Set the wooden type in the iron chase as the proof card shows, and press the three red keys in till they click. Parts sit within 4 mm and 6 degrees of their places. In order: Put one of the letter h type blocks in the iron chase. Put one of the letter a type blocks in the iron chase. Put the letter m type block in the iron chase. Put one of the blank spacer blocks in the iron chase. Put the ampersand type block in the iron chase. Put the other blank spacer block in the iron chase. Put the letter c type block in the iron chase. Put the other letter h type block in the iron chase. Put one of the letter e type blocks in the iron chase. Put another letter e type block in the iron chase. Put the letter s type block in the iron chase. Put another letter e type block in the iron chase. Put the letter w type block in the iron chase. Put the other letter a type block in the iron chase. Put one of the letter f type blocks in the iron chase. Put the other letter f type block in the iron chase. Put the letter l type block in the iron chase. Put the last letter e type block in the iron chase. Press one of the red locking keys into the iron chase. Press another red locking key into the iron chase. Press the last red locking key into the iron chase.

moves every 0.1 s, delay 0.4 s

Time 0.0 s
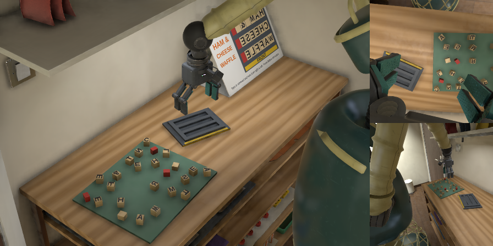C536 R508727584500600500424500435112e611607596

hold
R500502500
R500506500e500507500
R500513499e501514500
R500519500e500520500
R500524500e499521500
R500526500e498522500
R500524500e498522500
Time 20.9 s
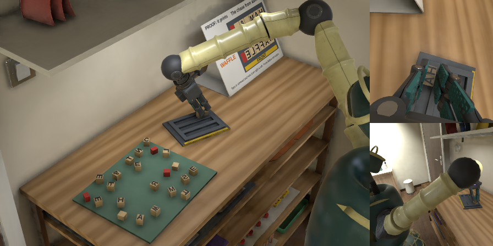C536 R514772644543587526552500414021e602679639

R500493500
R499482499
R499478496
R498484491
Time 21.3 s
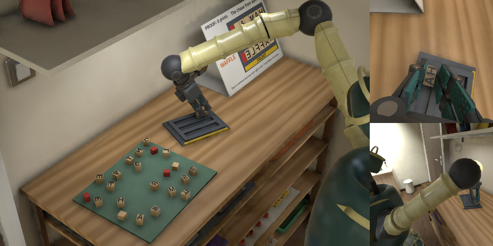C536 R514772644543587526552500414026e602680639

R496491482e496496494
R493493471500501500500e491495491
R490493457e485492485
R487494444500502500500e479489479
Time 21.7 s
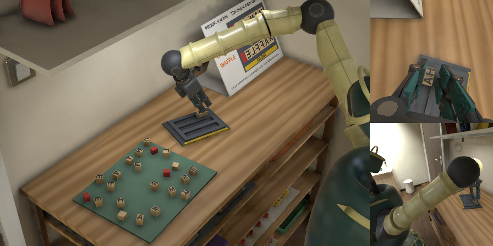C536 R514766644543587526552500414026e603677638

R485496436e475489475
R484497433500502500500e472490473
R484499432e471492471
R484500431499502500500e469493469
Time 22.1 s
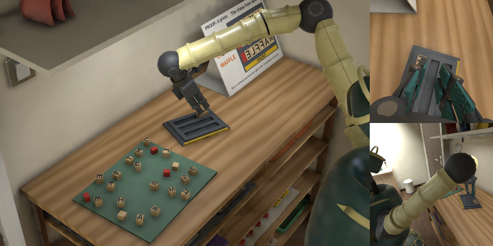C536 R511763632543587526551500414026e600674633

R484500430499502500500e469494467
R484500430499502500500e469496466
R484501430499502500500e468498464
R484502431499502500500e468499463
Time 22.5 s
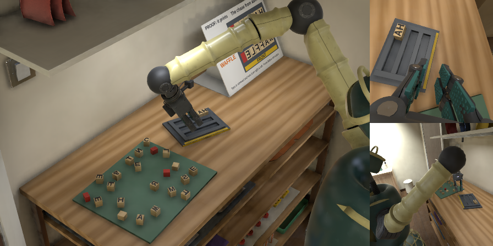C536 R506761607543587525549501413026e588670621

R484504433499502500500e469501463
R485507437500502500500e471504464
R488508450500502500500
R492507466
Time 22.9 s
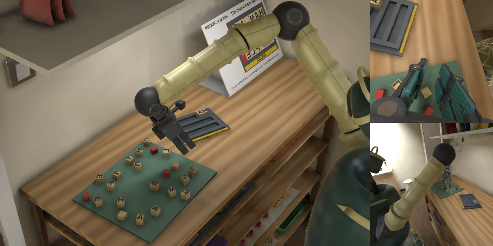C536 R498762574544586524547500412026e575668606

R496504482
R498501492
R499500498
hold
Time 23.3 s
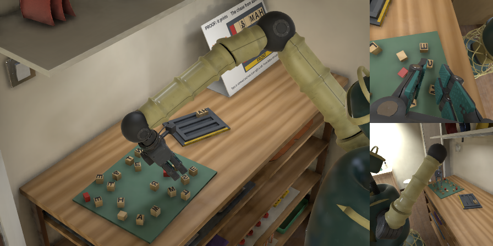C536 R492764547545586523545501411026e563669590

hold
hold
R500505499500500500504
R500510499
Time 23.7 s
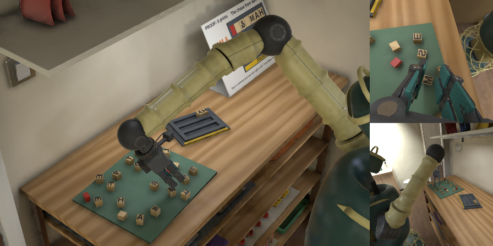C536 R491765542545586523544500410026e560669587

R500513499
R500513500e496506504
R500511500
R500508500
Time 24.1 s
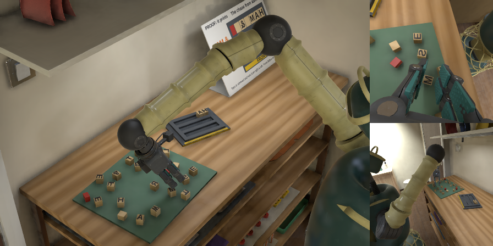C536 R491766542545586522544500410027e560669587

R500504500
hold
R500500500
hold
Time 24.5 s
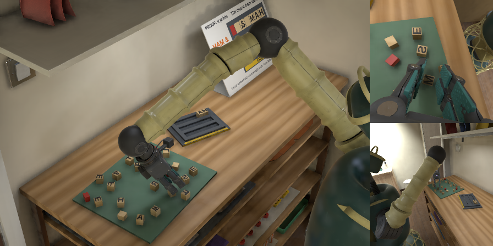C536 R491771542545586523544500410030e558672588

R500499499500500501484
hold
hold
hold
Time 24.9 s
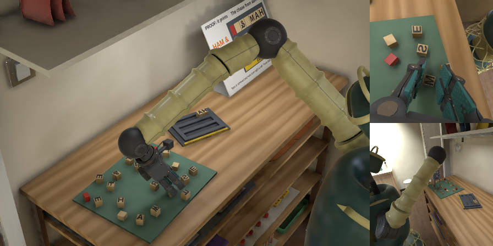C536 R491772542545586522544500410030e558672588

R500498500
R501489500500501500492
R501479501
R501479505500500500500
R502485512
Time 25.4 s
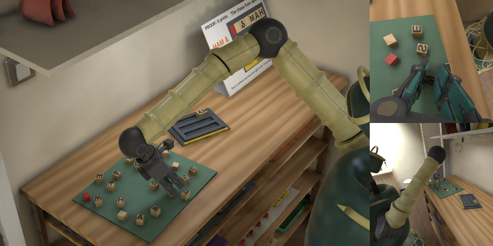C536 R491772542544587522544501410021e558672588

R504490523500499499500e511498516
R507492534e515499524
R509494548500499500500e520499530
R511495558500498500500e525499533
